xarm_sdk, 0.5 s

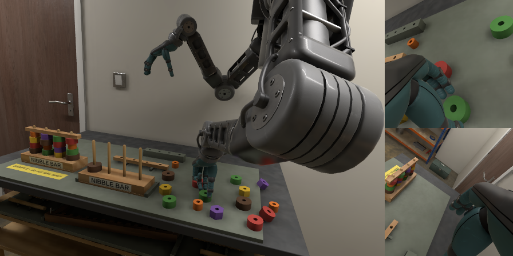R 483 -148 402, 0 0 -100, 100 0 0, 96, tips 15 -12 123, 21 106 124, 4 106 125, -13 107 122. L 195 99 46, -7 10 -99, -50 86 12, 45, tips 15 -17 124, 23 -77 126, 6 -77 125, -10 -41 66. Base. Camera 94 735 400, 24 -94 -23, -96 -26 7
right.set_servo_cartesian([483.3, -147.6, 402.5, -180.0, 0.0, 90.0])
right.set_gripper_position(850)
right.move_thumb(14.9, -12.0, 123.1)
right.move_index(21.1, 105.6, 124.2)
right.move_middle(3.9, 106.3, 125.3)
right.move_ring(-12.6, 106.7, 121.6)
left.set_servo_cartesian([195.0, 99.3, 46.1, 172.9, -0.5, -149.7])
left.set_gripper_position(396)
left.move_thumb(15.2, -17.0, 124.4)
left.move_index(23.3, -76.7, 125.8)
left.move_middle(6.4, -76.7, 125.5)
left.move_ring(-9.5, -40.5, 65.8)
base.move(0.0, 0.0, 0.0)

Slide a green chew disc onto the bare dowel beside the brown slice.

right.set_servo_cartesian([483.4, -147.4, 402.6, -180.0, 0.0, 90.0])
left.set_servo_cartesian([194.2, 99.0, 34.0, 173.1, -0.2, -150.0])
left.set_gripper_position(199)
left.move_thumb(15.2, -18.3, 124.6)
left.move_index(23.4, -71.4, 126.0)
left.move_middle(6.3, -69.1, 125.5)
left.move_ring(-10.2, -40.2, 65.4)
base.move(0.2, 0.0, 0.0)
